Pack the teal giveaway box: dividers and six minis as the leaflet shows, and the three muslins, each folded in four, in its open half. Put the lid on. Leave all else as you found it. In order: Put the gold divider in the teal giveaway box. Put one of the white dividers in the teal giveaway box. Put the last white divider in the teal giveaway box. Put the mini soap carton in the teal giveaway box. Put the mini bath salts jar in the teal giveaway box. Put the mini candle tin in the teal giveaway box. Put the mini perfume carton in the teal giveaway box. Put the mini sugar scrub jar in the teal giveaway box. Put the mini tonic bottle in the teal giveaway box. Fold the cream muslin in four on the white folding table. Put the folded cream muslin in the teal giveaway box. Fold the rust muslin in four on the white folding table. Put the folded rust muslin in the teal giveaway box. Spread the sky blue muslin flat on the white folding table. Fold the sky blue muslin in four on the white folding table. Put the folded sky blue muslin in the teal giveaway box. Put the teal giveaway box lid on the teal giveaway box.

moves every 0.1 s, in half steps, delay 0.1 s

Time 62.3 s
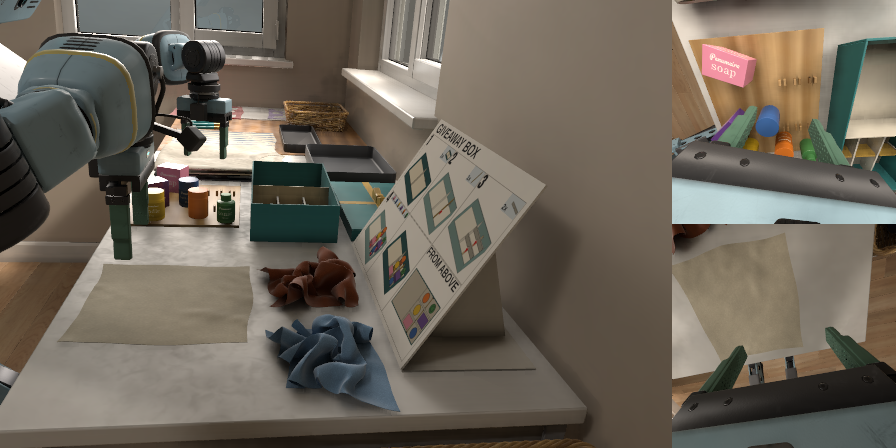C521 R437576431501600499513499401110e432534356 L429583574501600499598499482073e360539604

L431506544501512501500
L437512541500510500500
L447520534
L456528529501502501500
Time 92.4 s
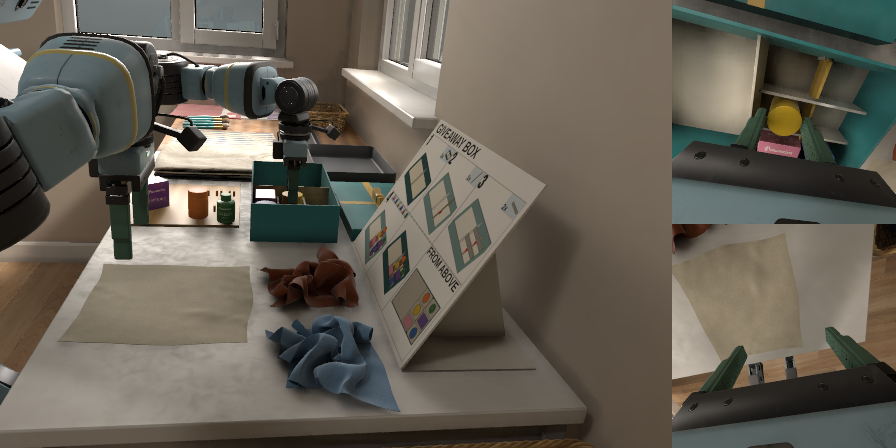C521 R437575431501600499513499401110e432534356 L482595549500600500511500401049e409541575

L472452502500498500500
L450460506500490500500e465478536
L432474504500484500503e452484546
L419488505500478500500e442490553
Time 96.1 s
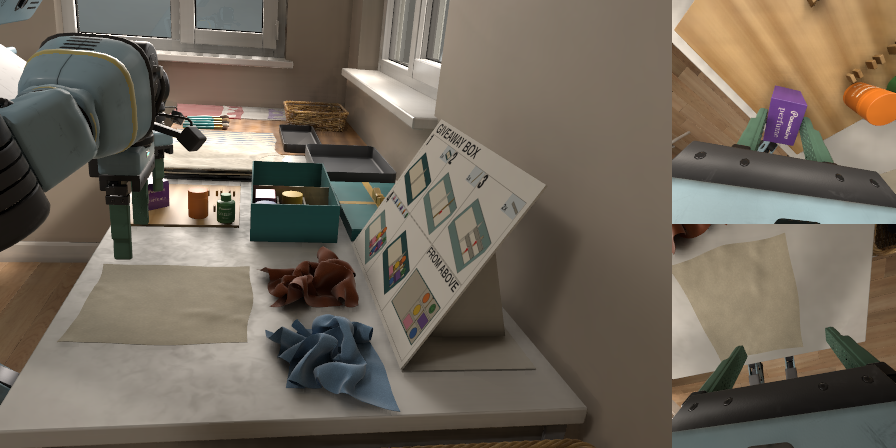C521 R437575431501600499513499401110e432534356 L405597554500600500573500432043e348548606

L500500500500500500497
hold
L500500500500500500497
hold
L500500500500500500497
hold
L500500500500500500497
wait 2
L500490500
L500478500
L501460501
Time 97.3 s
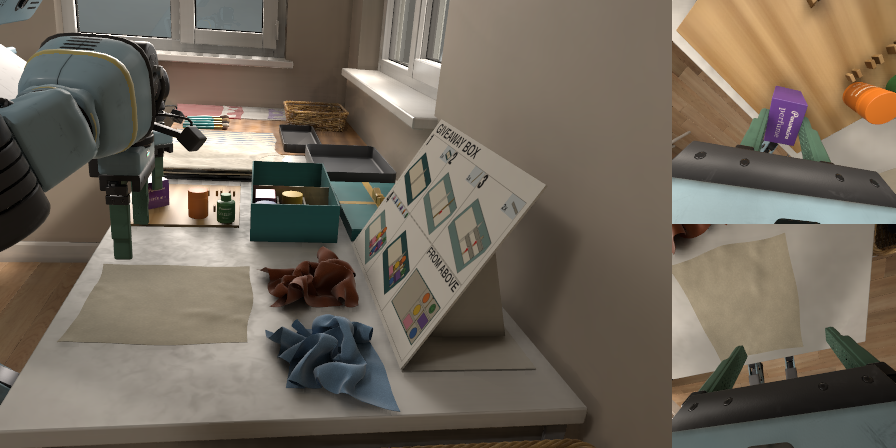C521 R437575431501600499513499401110e432534356 L405596554500600500573500432041e348548606

L500446500
L504434499
L510430496e521476496
L523432492500498500500e535468494
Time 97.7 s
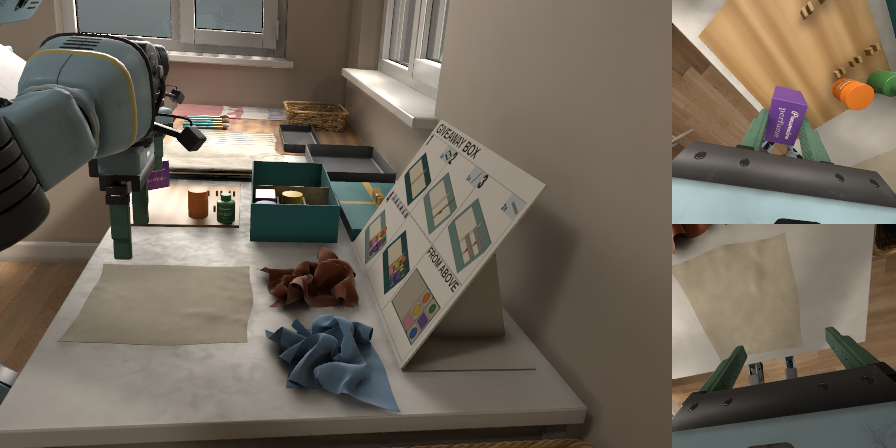C521 R437575431501600499513499401110e432534356 L406586554500600500573500432041e349545606

L536440488500494500500e548464490
L556460483500486500500
L573480477500476500500
L583494473500472500500
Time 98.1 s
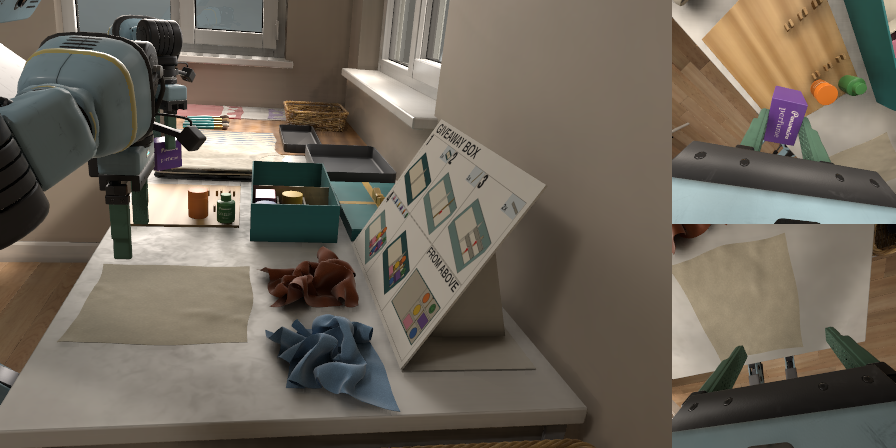C521 R437575431501600499513499401110e432534356 L415573551500600500578500437041e359538604

L587498472501470499500
L587500472501470499500e577474465
L587500472500470500500e574478462
L587500472501472499500e570482460
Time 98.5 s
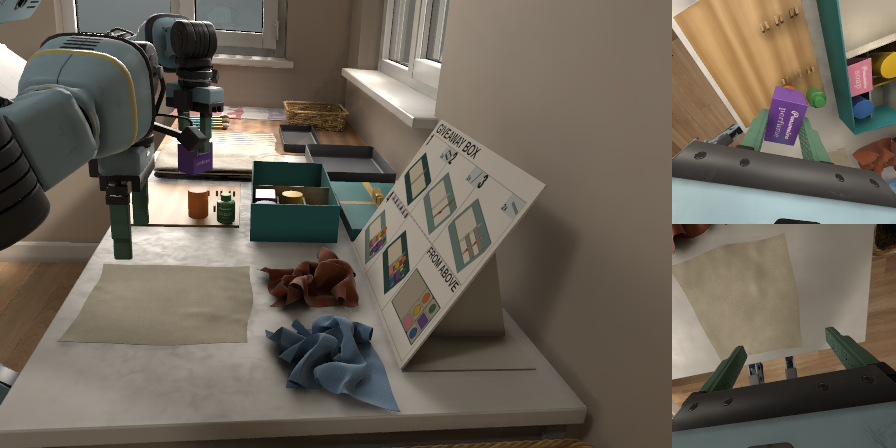C521 R437576431501600499513499401110e432534356 L431572546500600500589501454041e376533598

L587500472501472499500e569484456
L587500472500472497500e566486453
L588500473500470497500e563488450
L588500473500470500500e563490445
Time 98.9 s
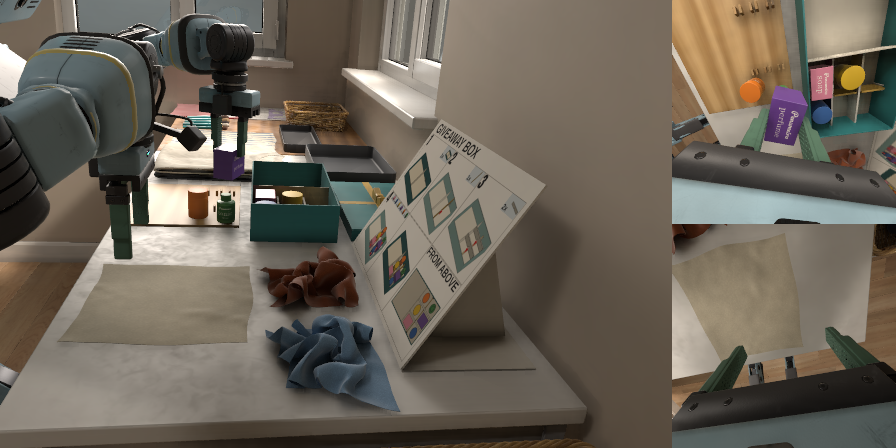C521 R437575431501600499513499401110e432534356 L452572539500600501597500476041e391530589

L588502473500470500500e563492439
L590500472500472497500e561496436
L587500472500472497500e555494433
L578504475501472499500
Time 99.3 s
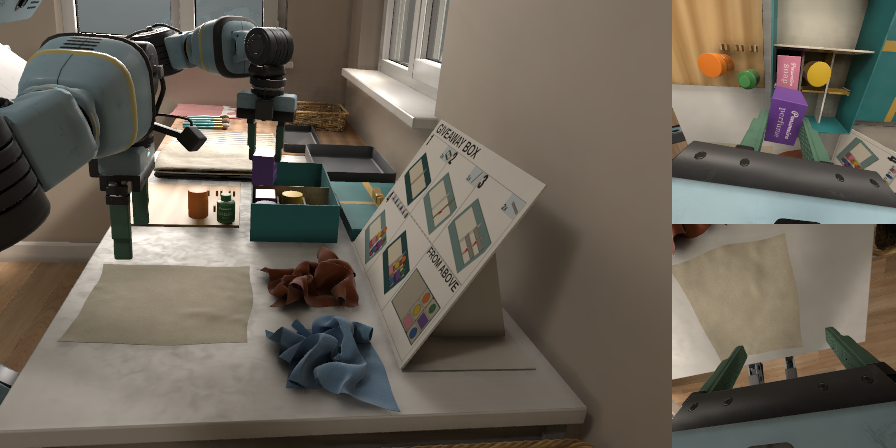C521 R437576431501600499513499401110e432534356 L471572533499600500600501497041e405528577

L567510480501476499500
L548518487501486499500
L530526494
L514534497
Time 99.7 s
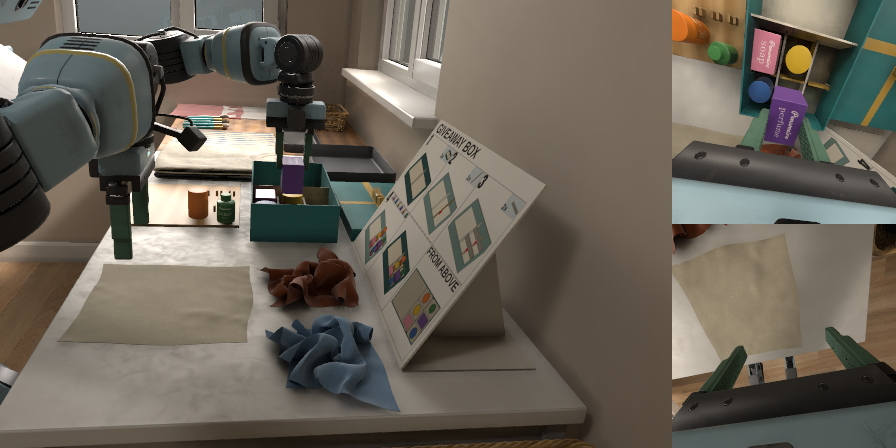C521 R437575431501600499513499401110e432534356 L484575529499600501599501512041e414529564

L507538499
L503538500
L500536500
L500526500
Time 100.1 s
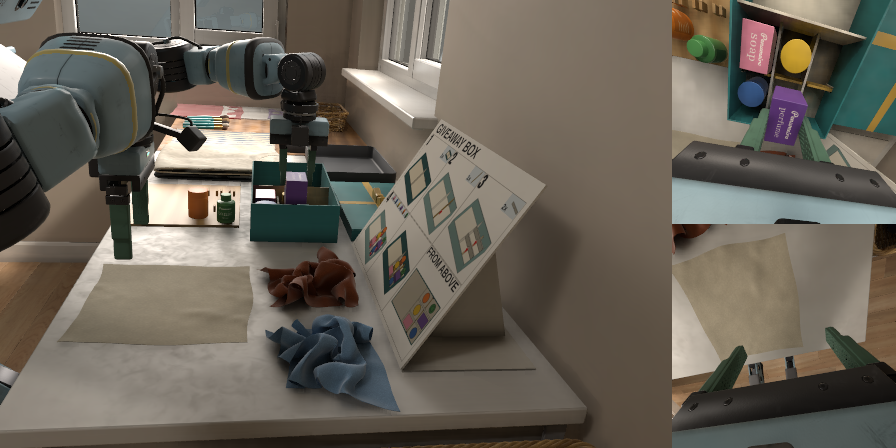C521 R437575431501600499513499401110e432534356 L485582529500600501599500511041e416533563

L500518500
hold
hold
hold
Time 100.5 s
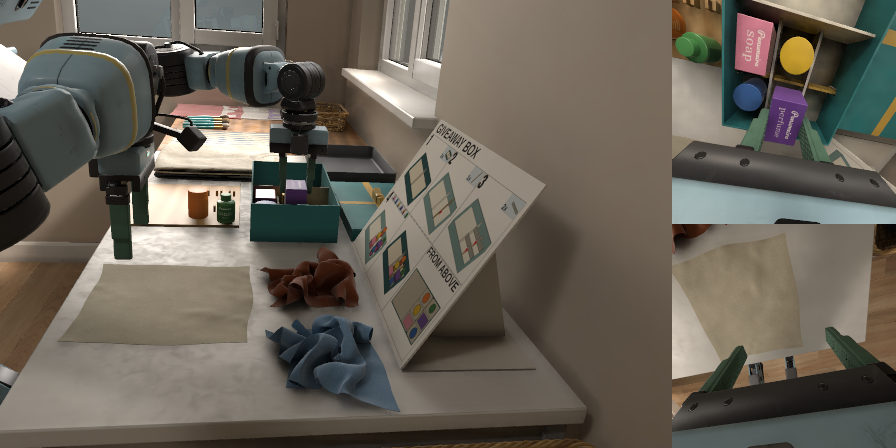C521 R437575431501600499513499401110e432534356 L485586529500600501599500511041e416535564

L500506500
L499512499
L499518499
L500520500
L500522500
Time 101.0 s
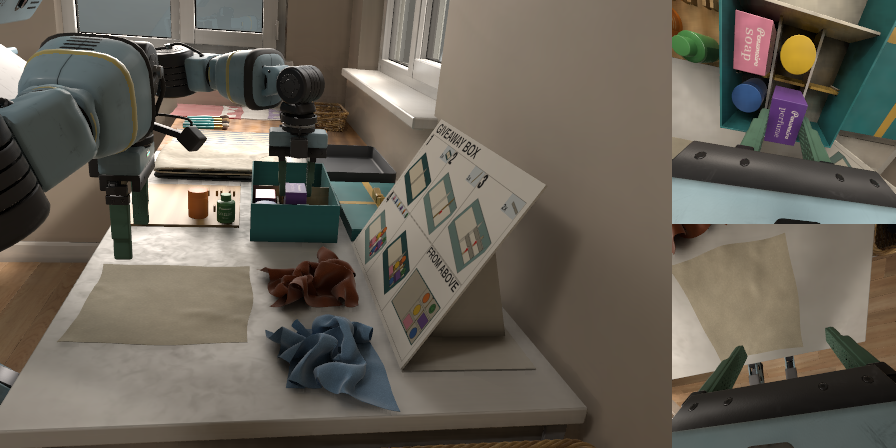C521 R437575431501600499513499401110e432534356 L485589529500600501599500511041e416536564

L500524500e499502501
L500524500e499502501
L500524500
L500524500
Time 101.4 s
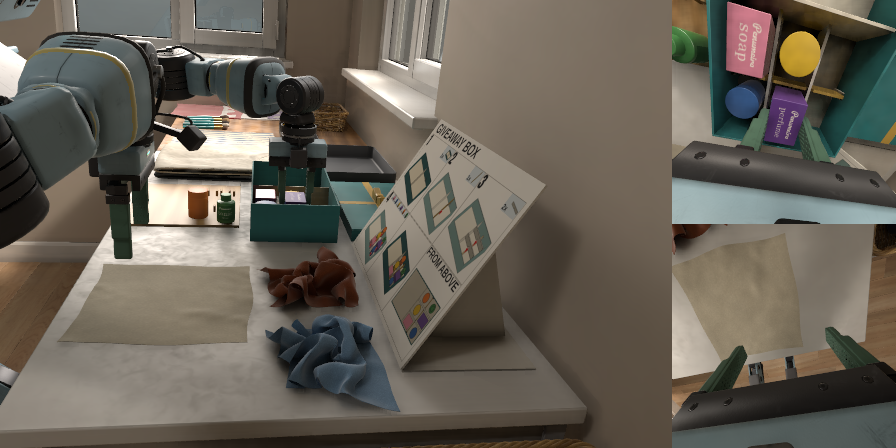C521 R437575431501600499513499401110e432533356 L485594529500600501599500511041e416537564

L501516501
L499510501
L499506501
L500504500
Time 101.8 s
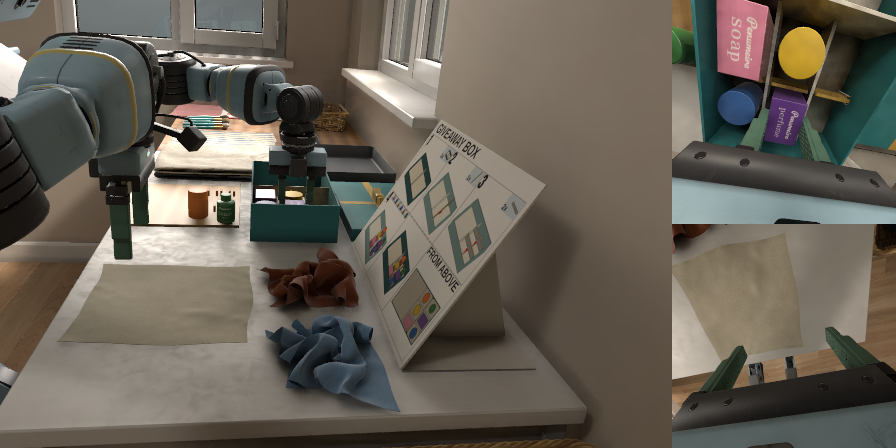C521 R437575431501600499513499401110e432533356 L485598529500600501599500511041e416539565

hold
hold
L500502500500500500504
hold
L500502500
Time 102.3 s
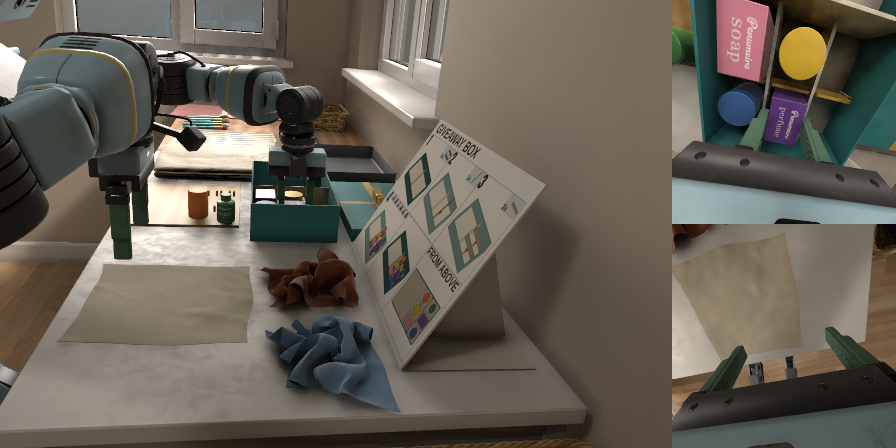C521 R437575431501600499513499401110e432533355 L485598529500600501599500511045e416539565

hold
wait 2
L500492500
L500482500
L500466500
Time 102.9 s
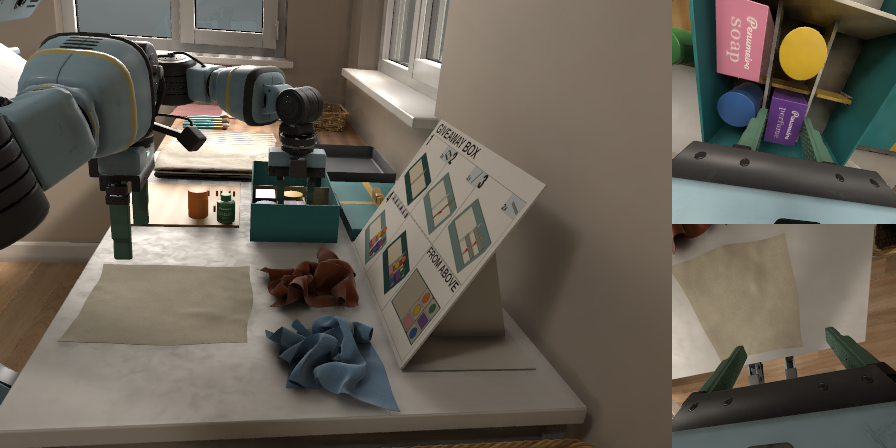C521 R437575431501600499513499401110e432533355 L485598529500600501599500511045e416539565

L496454501
L486448503
L476452507500502500500
L469464511500514500500
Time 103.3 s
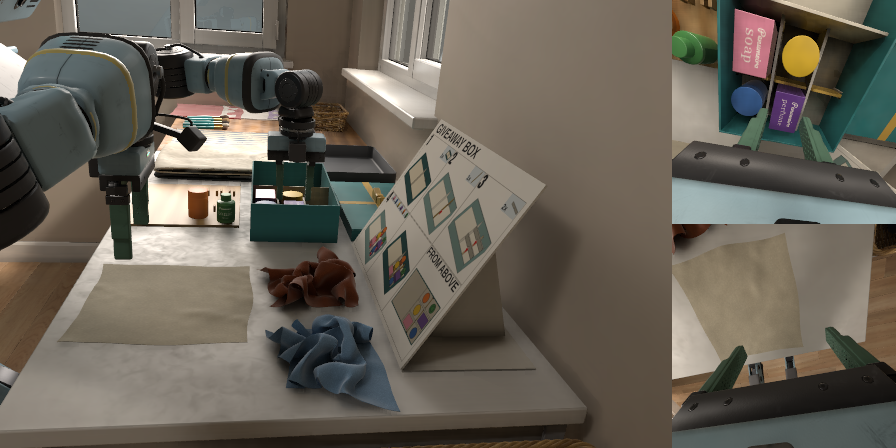C521 R437575431501600499513499401110e432533355 L484590529500600501599500511045e415536566

L464480512500528500503
L463492511500536500500e477490531
L464498509499536501500
L466500511499536501500
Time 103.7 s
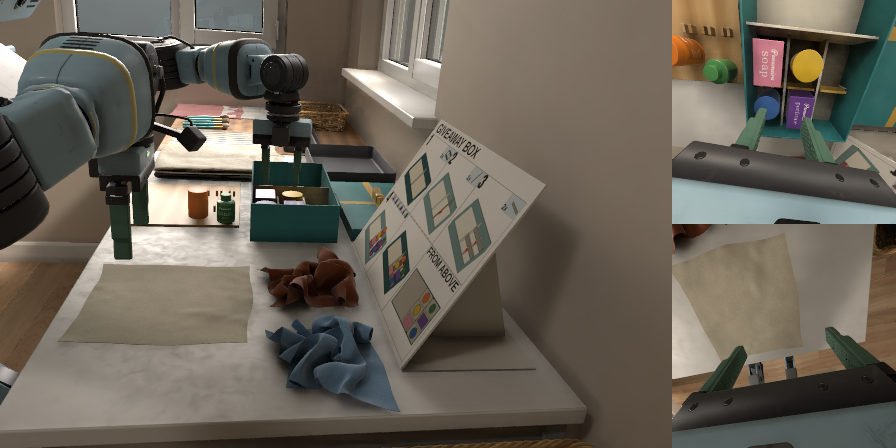C521 R437576431501600499513499401110e432534355 L477584531501600501600499498048e410533572

L466500511500536500500
L464500509500536500500
L464500509499536501504
L466500511500536503500
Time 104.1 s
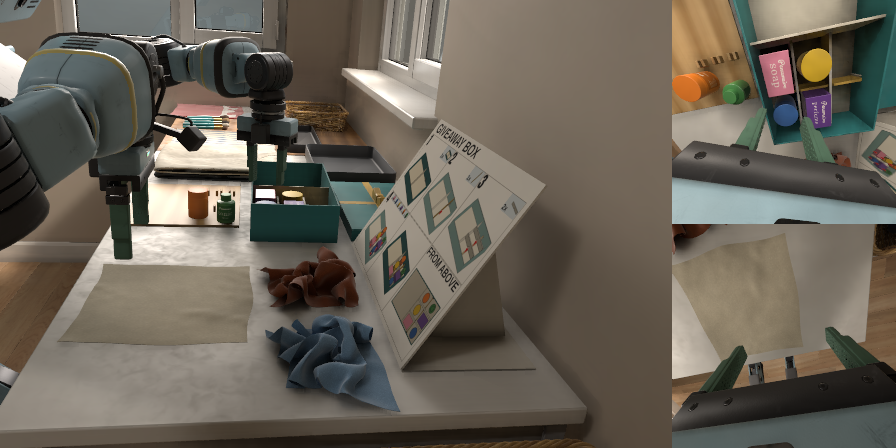C521 R437575431501600499513499401110e432534355 L469584534501600500595499468048e405533578

L466500511501536501500
L466500511500536500500e474500525
L464500512500536500500e473496524
L463500511499536501500
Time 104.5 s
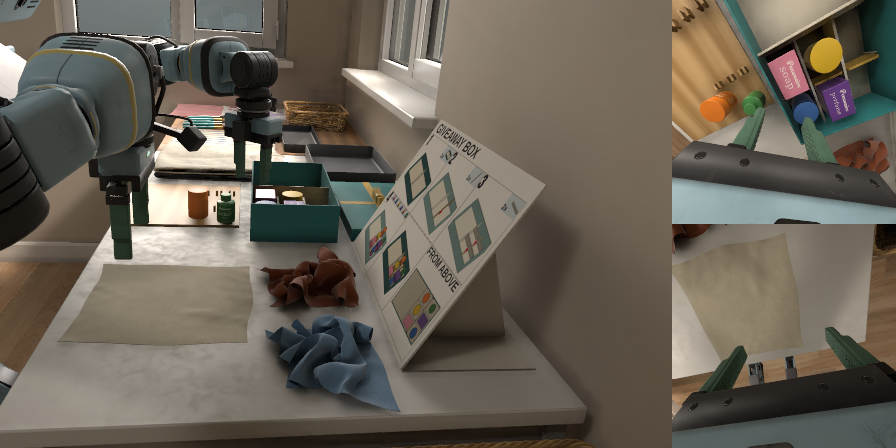C521 R437575431501600499513499401110e432534355 L462584536500600500582500443052e400534583

L464502509499536501504
L466498511500536500500
L466502511501536501500
L466500511500536500500
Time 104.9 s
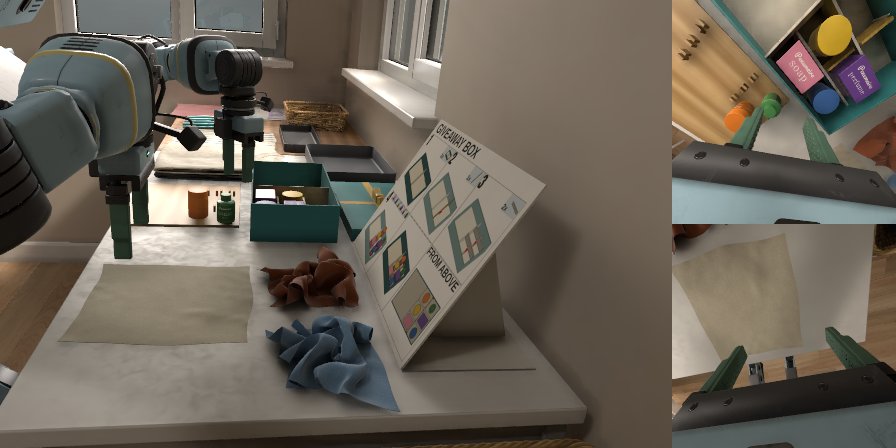C521 R437575431501600499513499401110e432534356 L454584538501600500564500423056e394535588

L466500511499536501500
L464500509499536501500
L464500509500536500503
L466500511500536500500e474502516
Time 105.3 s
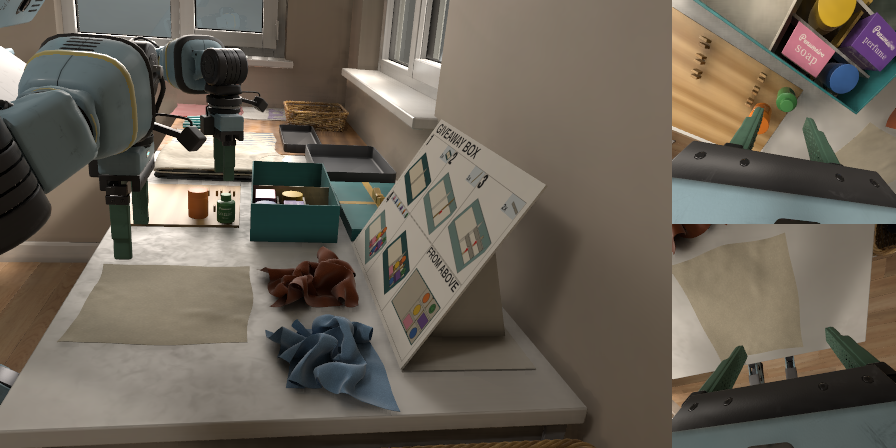C521 R437575431501600499513499401110e432534356 L446584540500600500541500409056e389537592

L464504512500534500500e473498515
L463514511500528500500
L463524511500520503500
L469534508
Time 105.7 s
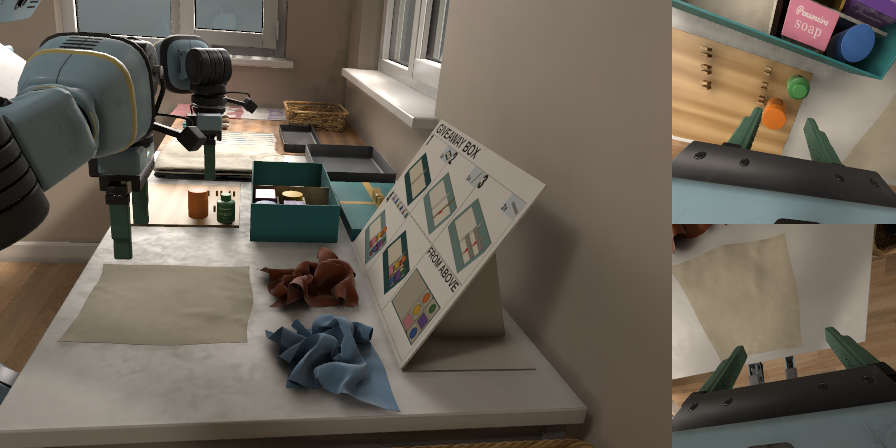C521 R437576431501600499513499401110e432534356 L439585542501600500518500402059e382537596

L476542507500502500500
L487544504
L494540503
L500530500
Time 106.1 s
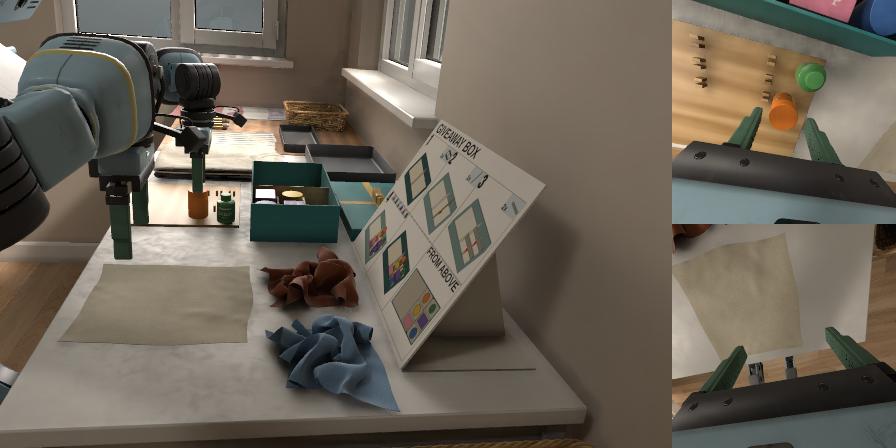C521 R437575431501600499513499401110e432534356 L434593544500600500513500401059e378541599

L500518500
L500508500
hold
hold
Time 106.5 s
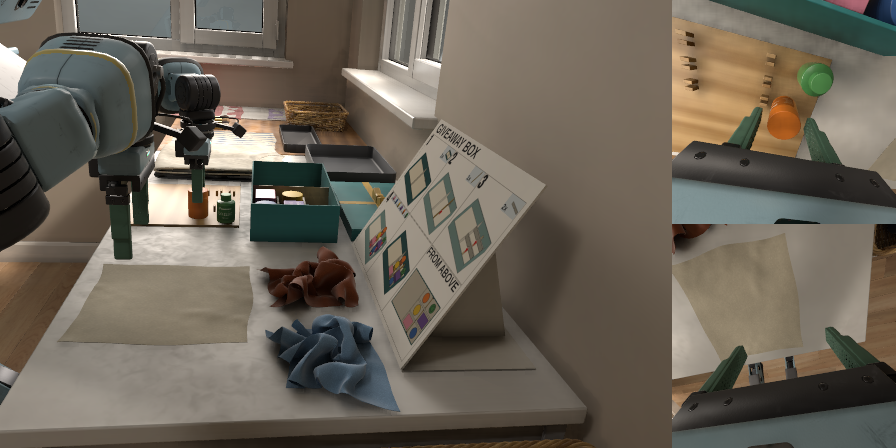C521 R437575431501600499513499401110e432534356 L433597544500600500513500401059e378543599

hold
L500500500500500500497
hold
L500500500500500500497
hold
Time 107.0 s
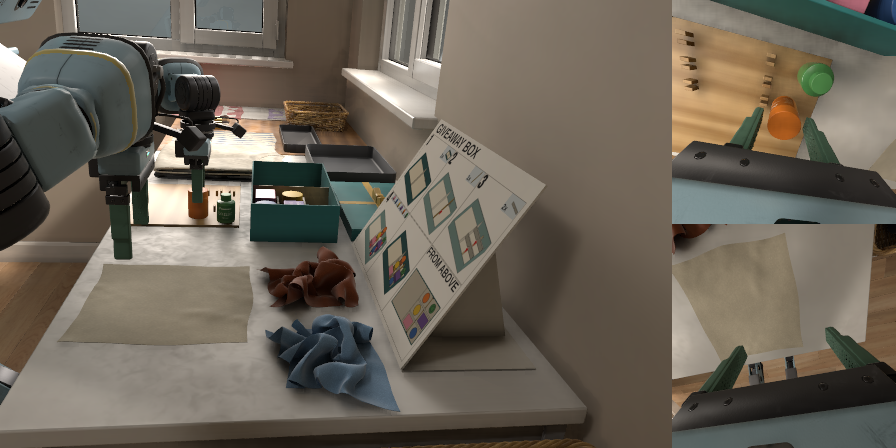C521 R437575431501600499513499401110e432534356 L433598544500600500514500401056e378543599

L500500500500500500497
hold
L500500500500500500497
hold
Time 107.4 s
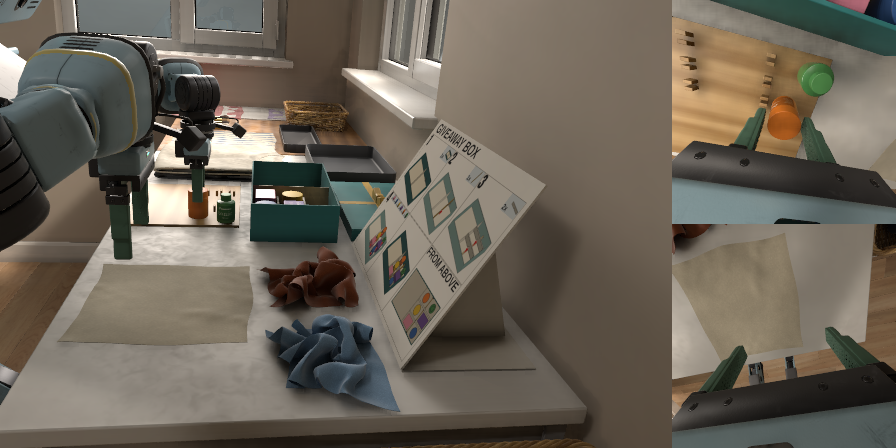C521 R437575431501600499513499401110e432534356 L433598544500600500514500401050e378543599

L500500500500500500497
hold
L500500500500500500497
hold
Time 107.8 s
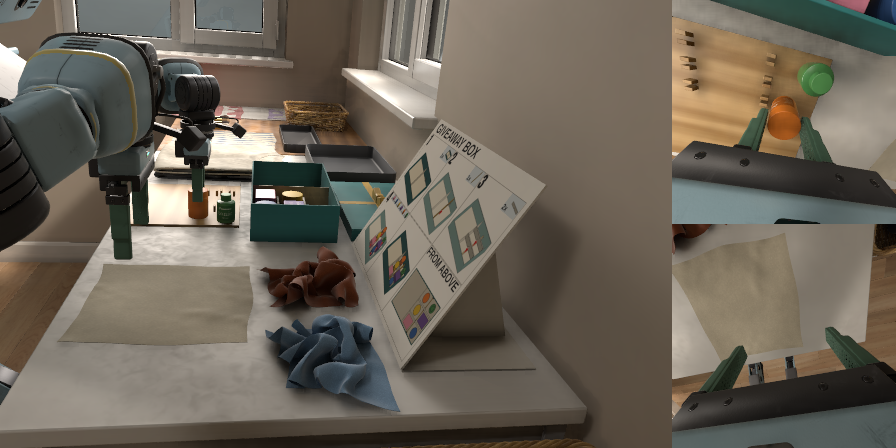C521 R437575431501600499513499401110e432534356 L433598544500600500514500401044e378543599

L500500500500500500497
hold
L500500500500500500497
hold
L500500500500500500497
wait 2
L500490500
L500478500
L500460500
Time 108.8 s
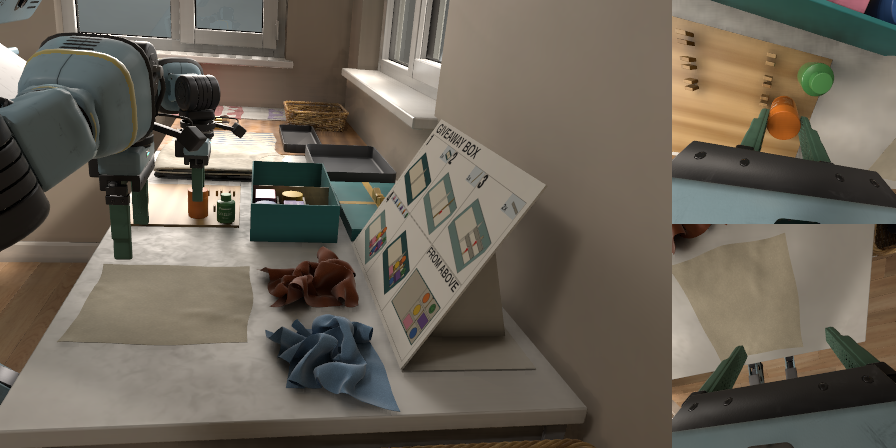C521 R437575431501600499513499401110e432534356 L433598544500600500514500401040e378543599

L501444499
L504432499e501470496
L510428502
L523432503
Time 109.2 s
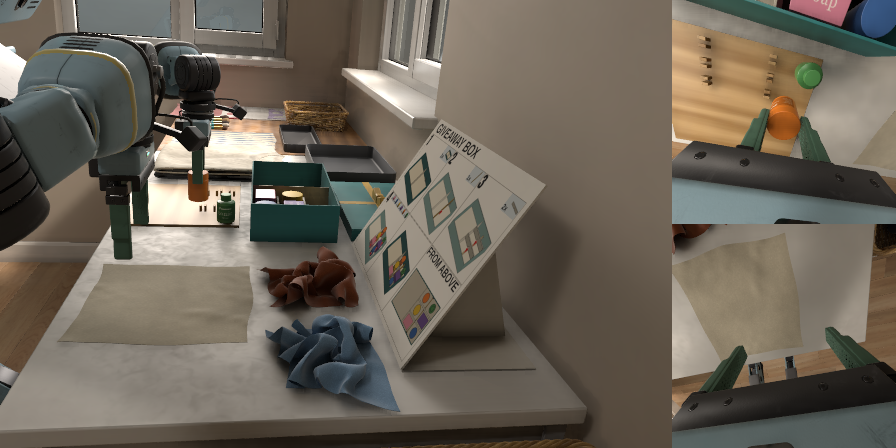C521 R437575431501600499513499401110e432534356 L433588544500600500514500401040e378539598

L538440502
L559460504
L576480507500502500500
L586494509e549488467
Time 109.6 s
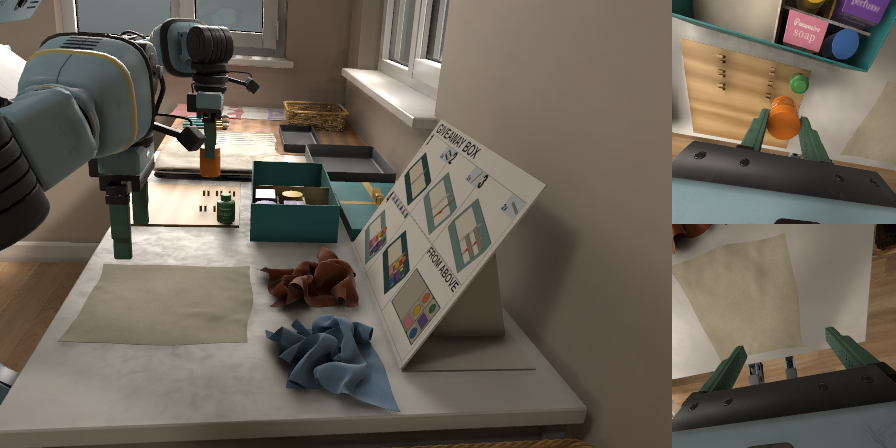C521 R437575431501600499513499401110e432534356 L442574545500600500514500401040e384534595

L590498507e553486460
L593498508
L593500508501502499500
L592500509
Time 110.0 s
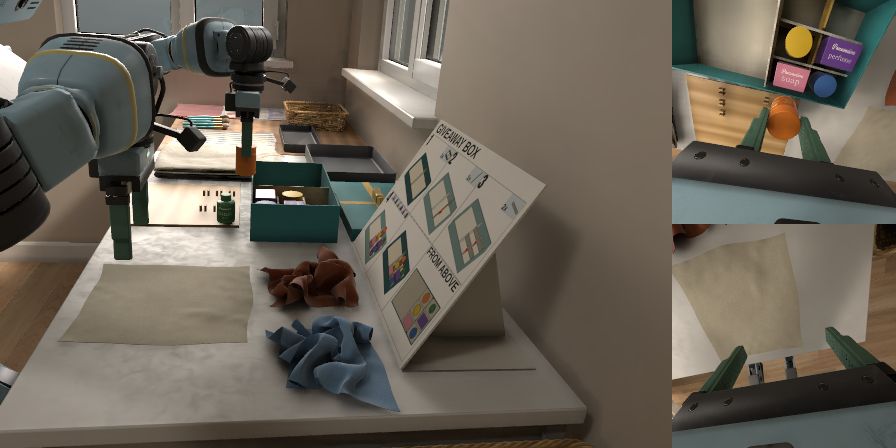C521 R437576431501600499513499401110e432534356 L461573546499600499513500401040e396532587

L592502509
L592500509
L590500507e558492422
L582504507501502499500
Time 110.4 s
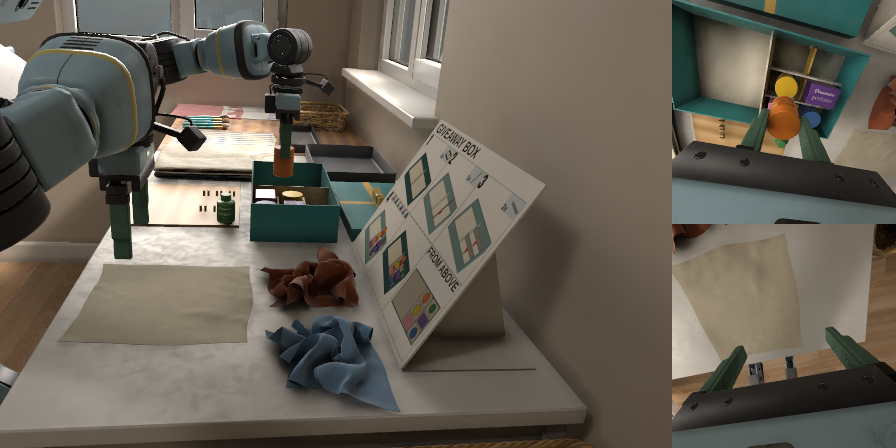C521 R437575431501600499513499401110e432534356 L480573548499600499512500401040e408532574

L572506506
L552518505
L534526504
L517534503
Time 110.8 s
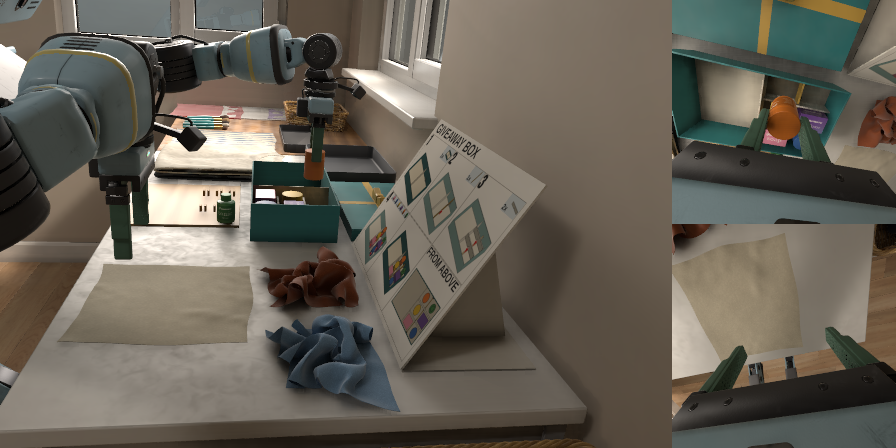C521 R437576431501600499513499401110e432534356 L494574549499600499511499401040e419533557

L507538502
L504540501
L501536501
L500528500
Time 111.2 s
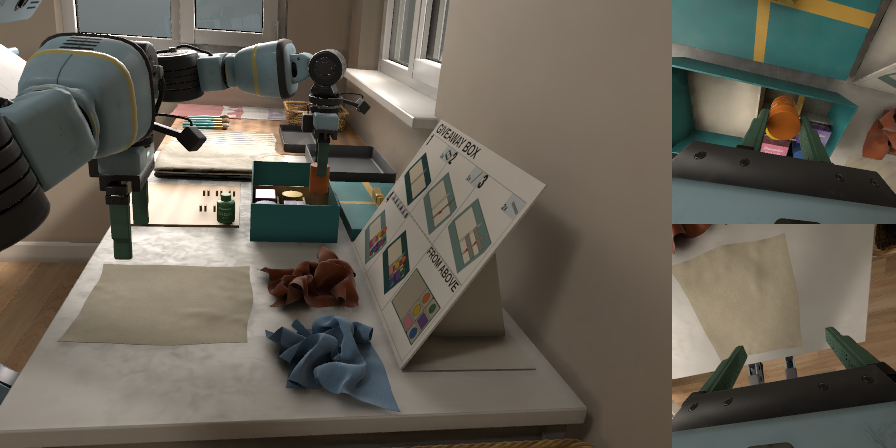C521 R437575431501600499513499401110e432534356 L497582550499600500511500401040e421537555

L500518500
hold
L500502500
hold
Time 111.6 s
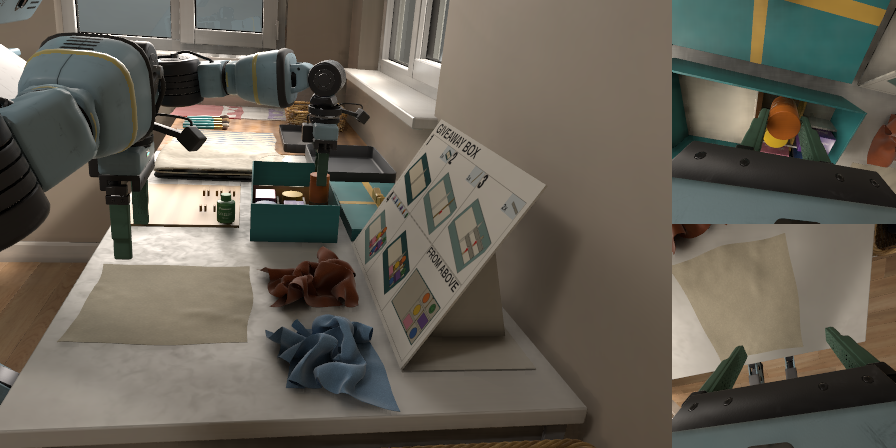C521 R437575431501600499513499401110e432534356 L497587550500600500511500401040e421539556

hold
L500506500
L499512501
L499516501
L500518500
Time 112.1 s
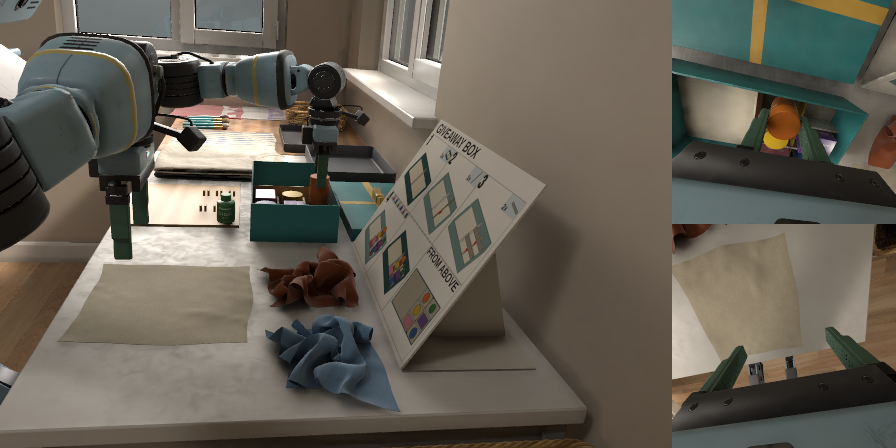C521 R437575431501600499513499401110e432534356 L497588550500600500511500401040e420540557

L499522499
L500524500
L500524500
L500524500
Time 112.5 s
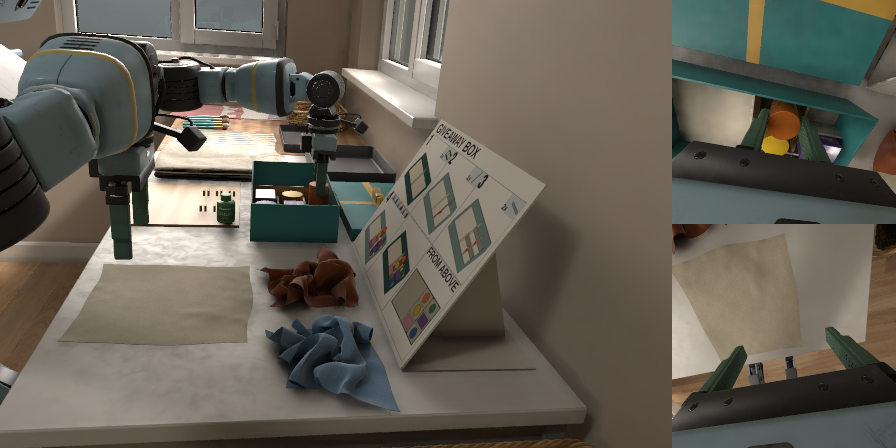C521 R437575431501600499513499401110e432534356 L497593550500600500511500401040e420542558

L499520501
L500516503
L500512500
L501508499
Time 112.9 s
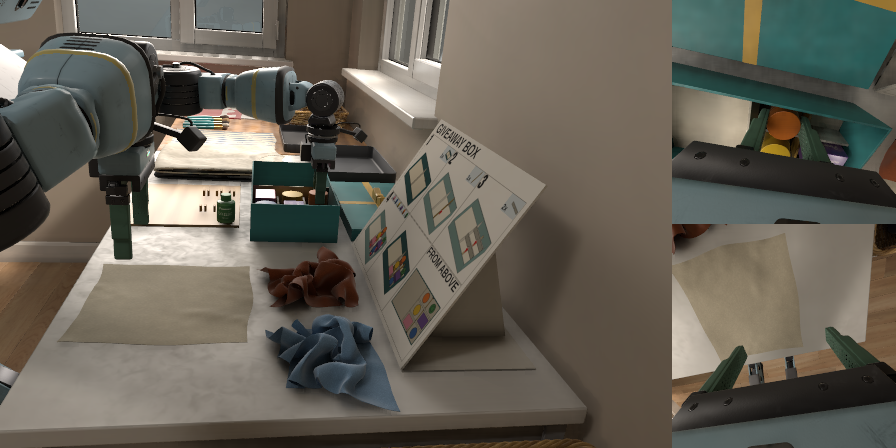C521 R437575431501600499513499401110e432534356 L497597550500600500511500401040e420545559

hold
hold
L500502500500500500506
hold
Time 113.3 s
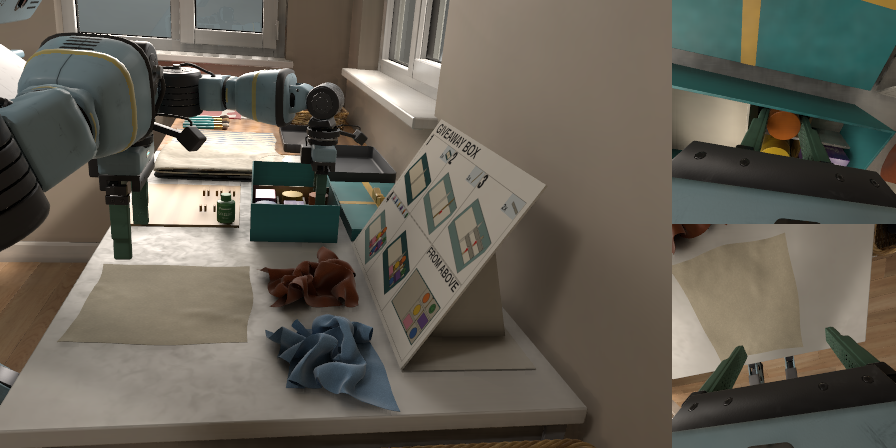C521 R437575431501600499513499401110e432534356 L497598550500600500511500401040e420545558

hold
hold
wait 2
L500492500e497488500
L500484500
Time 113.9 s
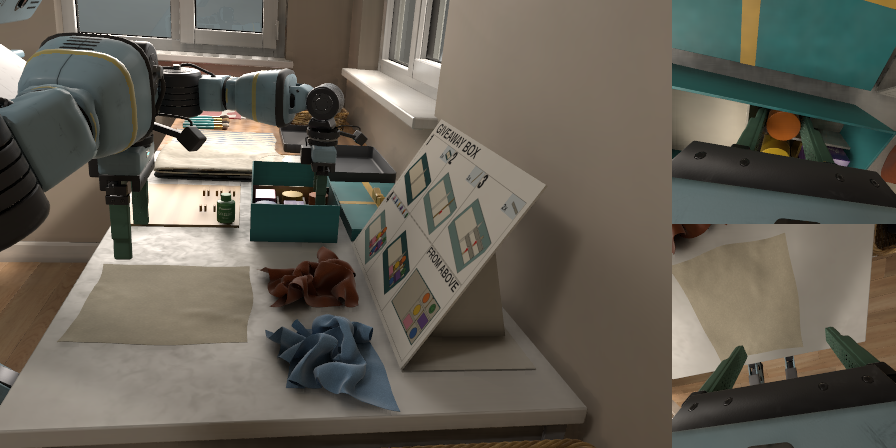C521 R437575431501600499513499401110e432534356 L497599550500600500511500401046e420545558

L499468499
L496458499
L487450498
L473452495
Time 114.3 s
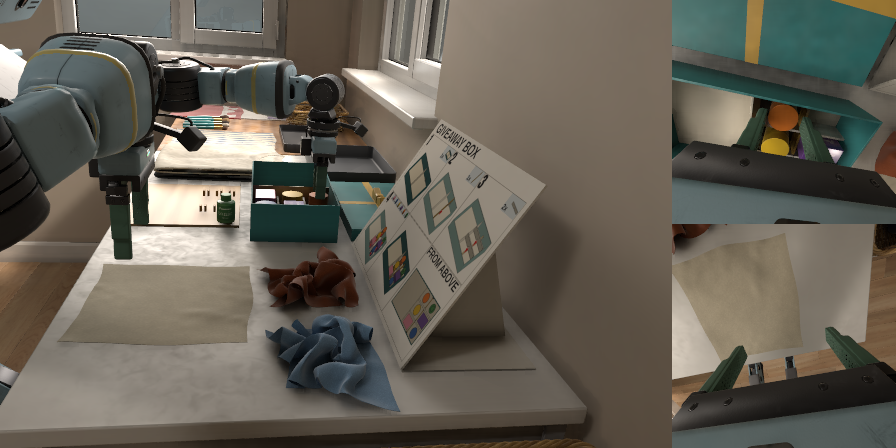C521 R437575431501600499513499401110e432534356 L497592550500600500511500401046e420541558

L453460492
L435474487500498500497
L422486486e449486574
L416496481e448490567
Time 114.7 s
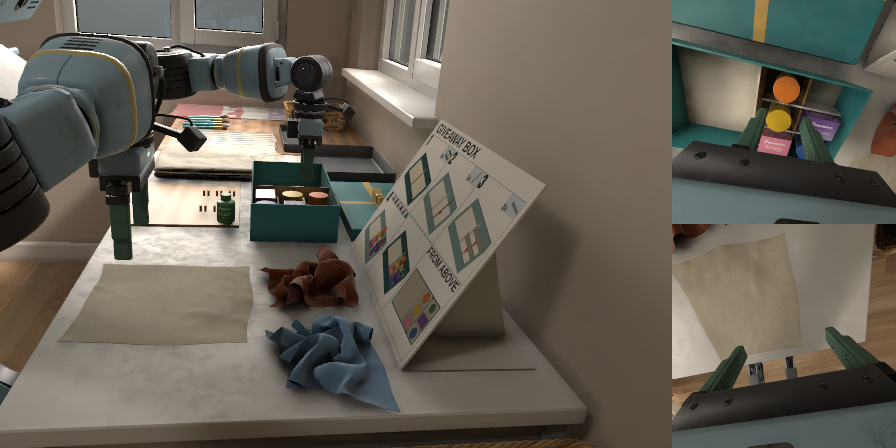C521 R437576431501600499513499401110e432534356 L488584548500600500511500401044e413537569

L413500481e451498558
L413502481499498501500e452500551
L414502483e451498547
L417502483
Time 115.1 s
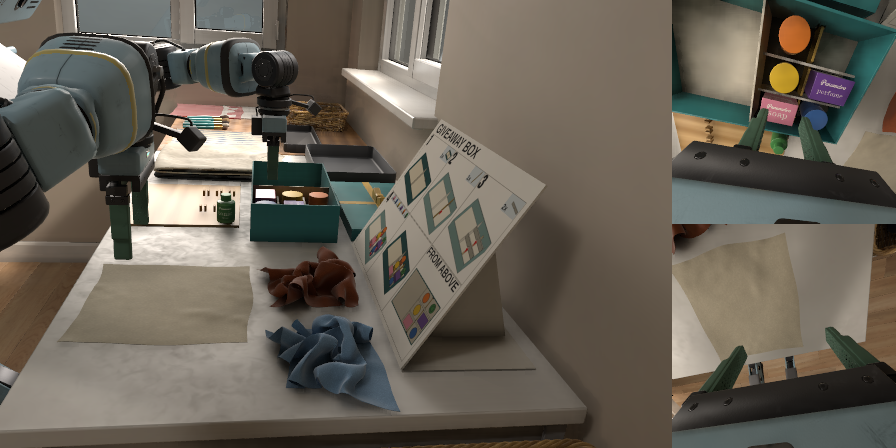C521 R437576431501600499513499401110e432534355 L470584544501600501512501401043e402536582

L424512484
L434522486
L451532489
L465540492499498501500
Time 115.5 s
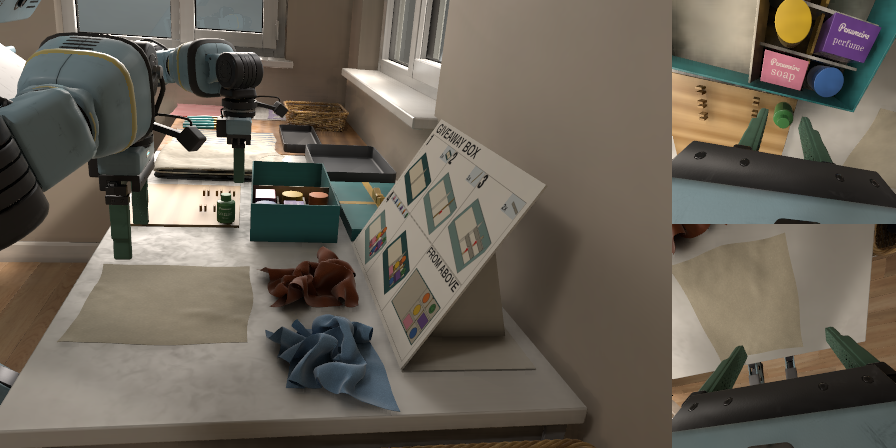C521 R437575431501600499513499401110e432534355 L455585541501600501513500401043e393537590

L482544495
L493540498
L499528499
L500518500
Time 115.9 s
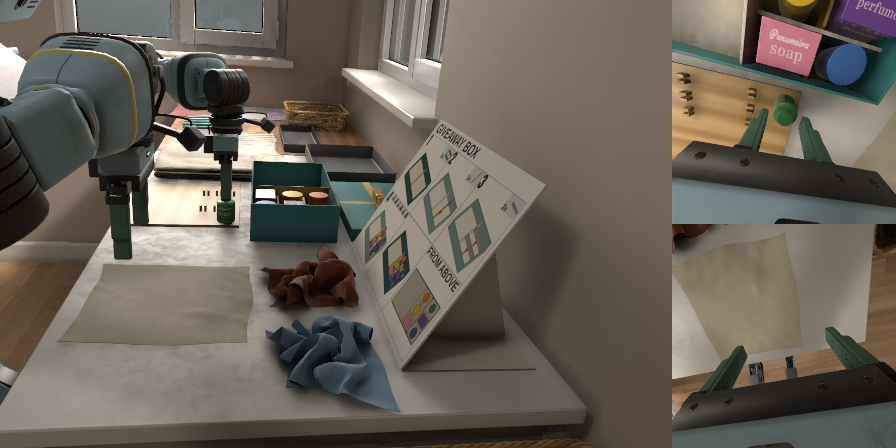C521 R437575431501600499513499401110e432534355 L449594540500600500514500401043e391541592

L500508500
hold
hold
L500500500500500500496
hold
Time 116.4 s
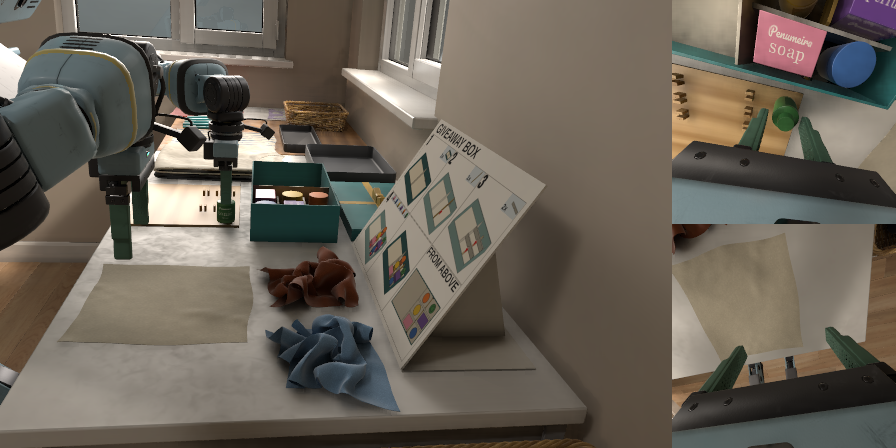C521 R437575431501600499513499401110e432534356 L449597540500600500514500401043e391542592

hold
L500500500500500500496
hold
L500500500500500500496
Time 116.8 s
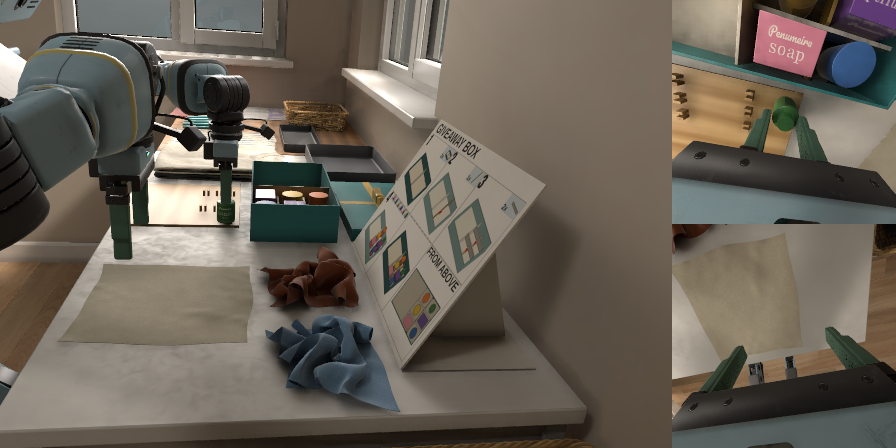C521 R437575431501600499513499401110e432534356 L449597540500600500514500401035e391542592

hold
L500500500500500500496
hold
L500500500500500500496
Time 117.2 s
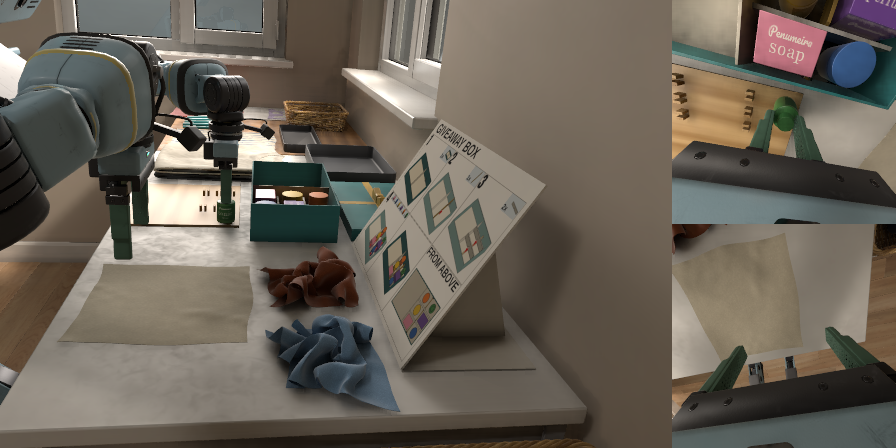C521 R437575431501600499513499401110e432534356 L449597540500600500514500401027e391542592

hold
L500500500500500500496
hold
L500500500500500500496
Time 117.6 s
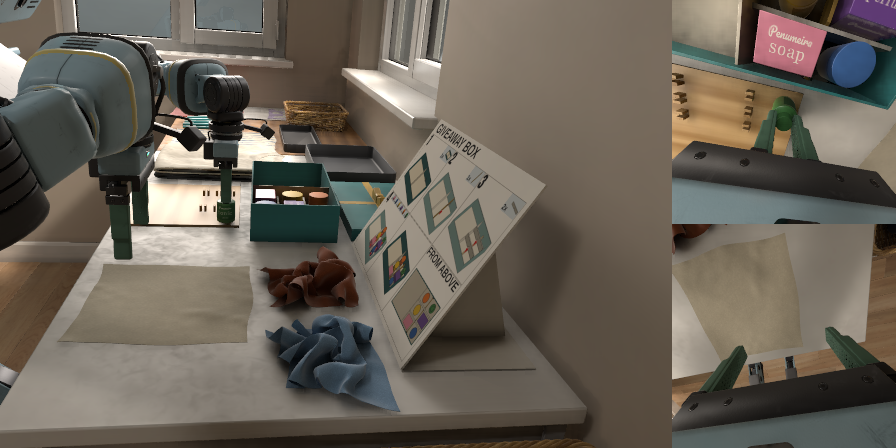C521 R437575431501600499513499401110e432534356 L449597540500600500514500401021e391542592

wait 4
L500492500
Re500502500 L500480500e499484499
L500460500
L500446500
